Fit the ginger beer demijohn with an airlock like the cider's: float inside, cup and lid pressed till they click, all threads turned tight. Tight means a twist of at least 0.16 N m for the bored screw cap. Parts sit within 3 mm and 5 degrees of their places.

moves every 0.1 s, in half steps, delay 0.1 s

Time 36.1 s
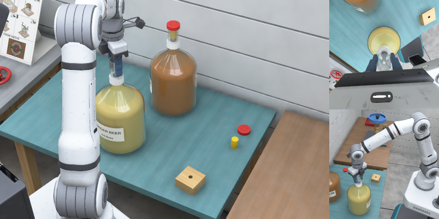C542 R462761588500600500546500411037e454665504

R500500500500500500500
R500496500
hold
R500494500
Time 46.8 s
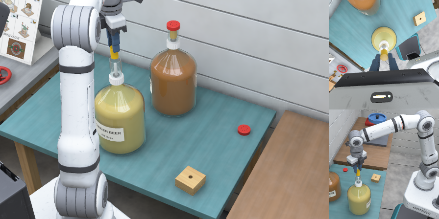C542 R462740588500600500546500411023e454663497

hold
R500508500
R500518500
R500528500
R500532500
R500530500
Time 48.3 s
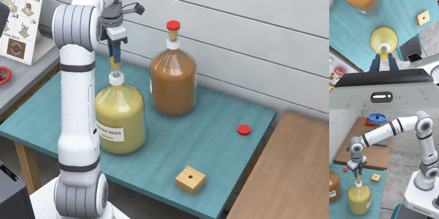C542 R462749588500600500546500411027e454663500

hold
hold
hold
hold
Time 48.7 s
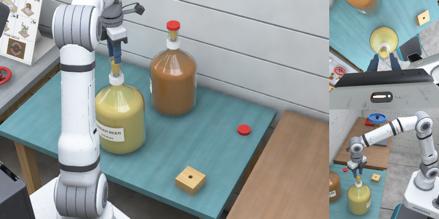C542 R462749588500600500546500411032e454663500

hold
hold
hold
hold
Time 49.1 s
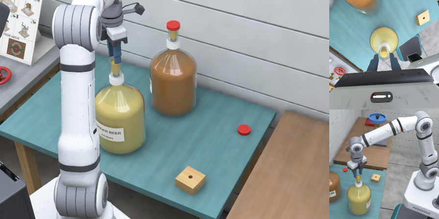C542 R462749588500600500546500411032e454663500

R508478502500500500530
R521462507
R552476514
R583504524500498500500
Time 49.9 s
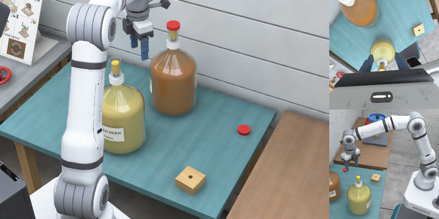C542 R486750595499600500546500411062e464669509

R586556512
R585560508
R581564505
R580566502
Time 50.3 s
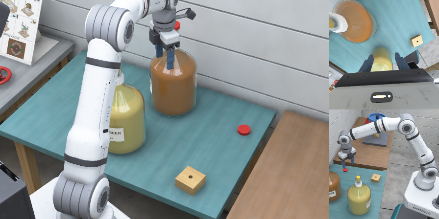C542 R505763597500600500546500411062e473676516

R576568499
R575570497500498500500
R575570495
R577568496
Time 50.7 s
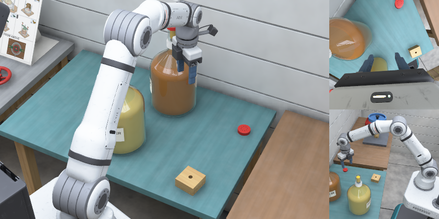C542 R522779597499600500547500412062e484684522

R579568496500500498500
R579566498
R578566500
R580564500
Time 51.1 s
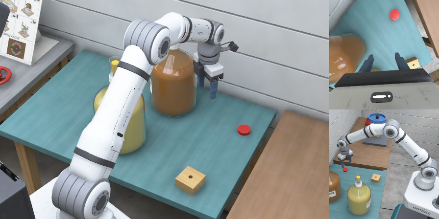C542 R539794596500600500547500412062e495695527

R582564501
R582564503
R579566504
R575568503500498500500
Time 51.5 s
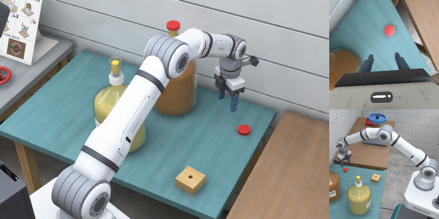C542 R557808597500600500547500412062e507712531

R561566502
R543558502
R524542502
R510528500
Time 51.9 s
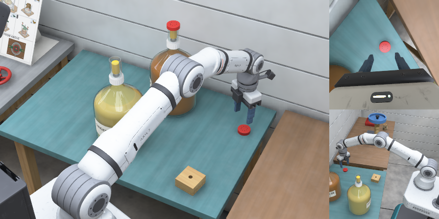C542 R569822597499600499548500412062e513727533

R502514500
hold
hold
hold
hold
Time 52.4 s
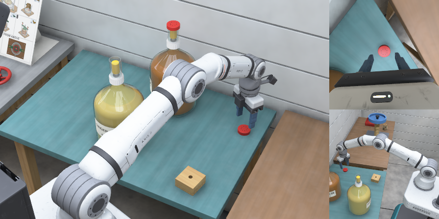C542 R570824598500600500548500412062e514728533

hold
R500498500
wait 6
R498512500
R499526498
R499536498
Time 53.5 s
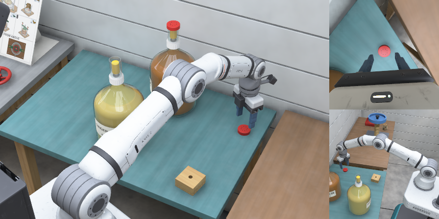C542 R569826597500600500548500412062e514730534

R500540500
R500534500
R500526500
R500516500
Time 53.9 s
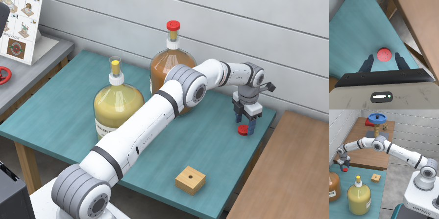C542 R569834597500600499548500412062e515734535

R500510500
hold
hold
hold
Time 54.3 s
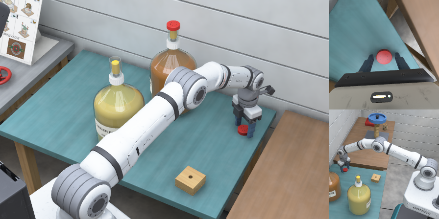C542 R569836597500600500548500412062e515735535

R500498500500500500460
R500498500500500500460
R500500500500500500460
R500500500500500500460
R500500500500500500460
R500500500500500498490
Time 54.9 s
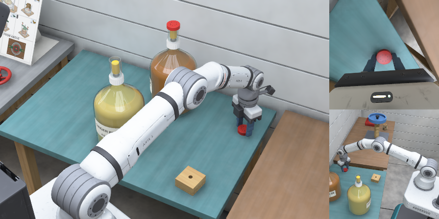C542 R570836597500600500548500412045e515736535

R498500500500500500490
R498500500500500500490
hold
hold
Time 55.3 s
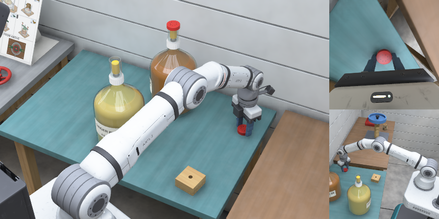C542 R569836597500600500548500412044e515735535

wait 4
R500500498
hold
hold
hold
R498476500
R490448500
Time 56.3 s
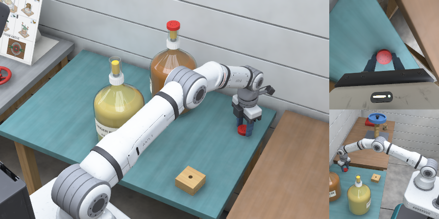C542 R569834597500600500548500412044e515734535

R467424499
R444414495500498500500
R430414492
R424418492
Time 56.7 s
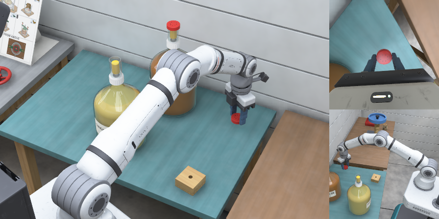C542 R559817596501600500549500413044e507714532

R421422494
R421422494500498502500
R422420492
R424420492
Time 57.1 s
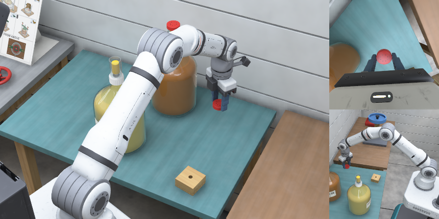C542 R542800595500600500550500413044e496696527

R428418493
R430416494
R430414494500498500500
R432412494
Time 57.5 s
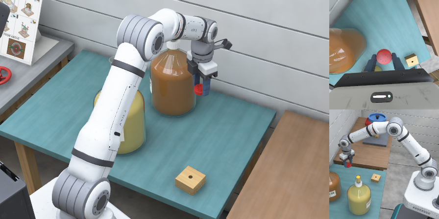C542 R526781593500600500550500414044e484682520

R432414494
R430416494498498501500
R426420493
R420424491
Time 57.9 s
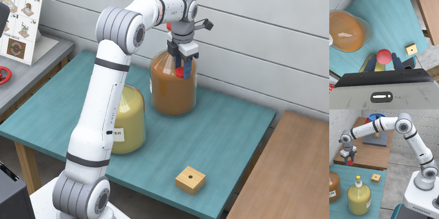C542 R510763592500600500551500414044e474673512

R414432492
R409438493500498500500
R405446494
R401454491500498502500
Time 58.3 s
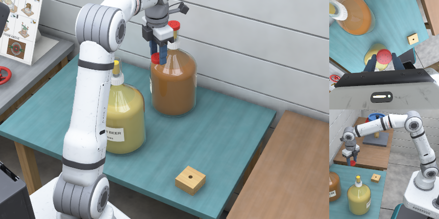C542 R490749590501600500552499414044e464666504

R397464492
R397474492
R409490493500498500500
R426504493
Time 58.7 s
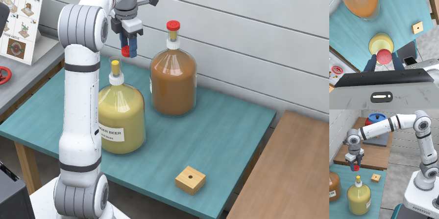C542 R468743588501600500553500415044e456663499

R454516495
R478520499
R494514501
hold
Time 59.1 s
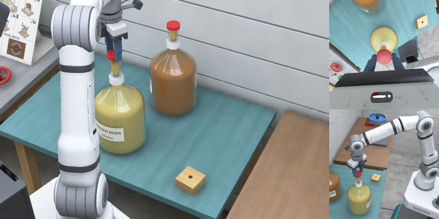C542 R462747588500600500553500415044e454663499

hold
hold
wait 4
R500506500500506500500
R500510500500514500500
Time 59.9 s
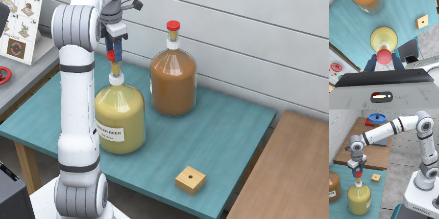C542 R462747588500600500552500414044e454663499

R500510500500522500500
R500508500500526500500
R500506500500530500500
R500506500500532500500
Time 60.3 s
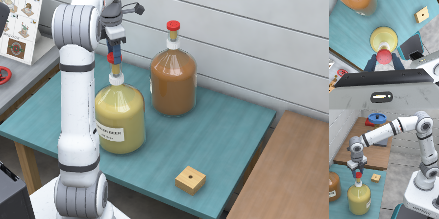C542 R462749588500600500534500406044e454663499

R500506498500532500500
R500506498500530500500
R500508500500528500500
R500508500500522500500
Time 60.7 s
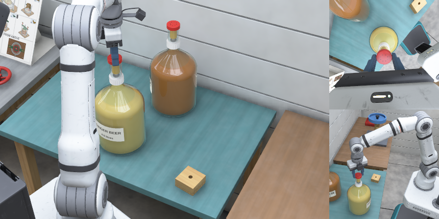C542 R462751588500600500512500401044e454664500

R500506500500512500500
hold
hold
R500506500500500500500
R500510500
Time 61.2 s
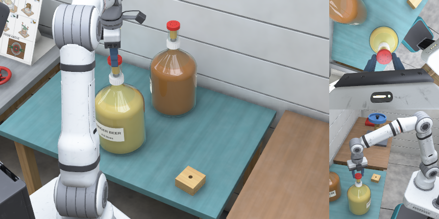C542 R462751588500600500506500400044e454664500

R500514500
R500518500
R500522500
R500522500
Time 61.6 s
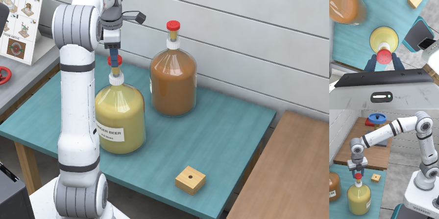C542 R462751588500600501506501400044e454664500

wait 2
R500514500
R500506500
R500500500
R500496500
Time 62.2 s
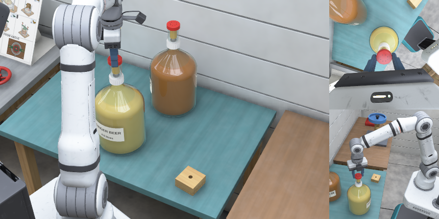C542 R462751588500600500506500400044e454664500

R500494500
hold
hold
R500494500500500500518
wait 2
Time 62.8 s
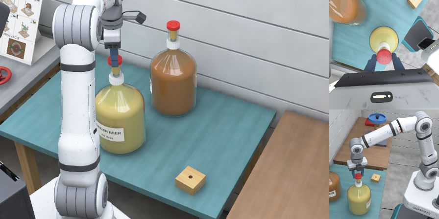C542 R462751588500600500506500400053e454664500

hold
hold
hold
R500490498500500500528
R500472500
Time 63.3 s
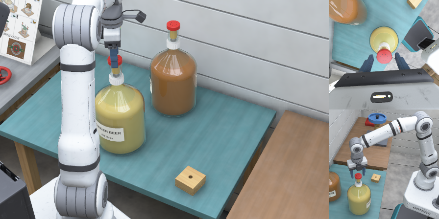C542 R462750588500600500506500400067e454663500

R500448500
R498428500
R500426500
R500436500
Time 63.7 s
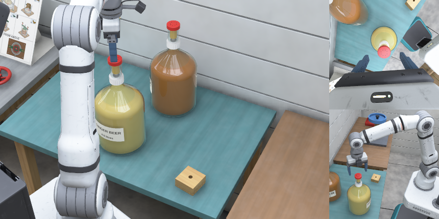C542 R462738588500600500506500400090e454662497

R500456500
R500476500
R500490500
hold
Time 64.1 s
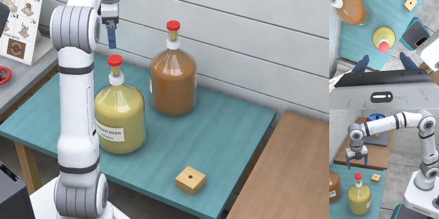C542 R462730588500600500506500400090e454662496

hold
hold
R500500500
hold
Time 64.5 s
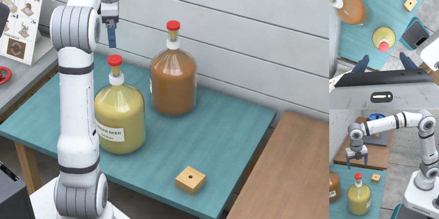C542 R462729588500600500506500400090e454662496

hold
hold
hold
hold
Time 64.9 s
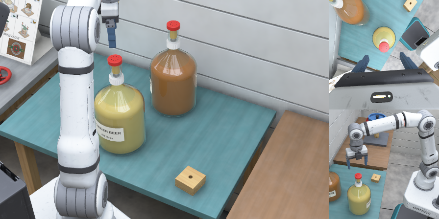C542 R462729588500600500506500400090e454662496

done
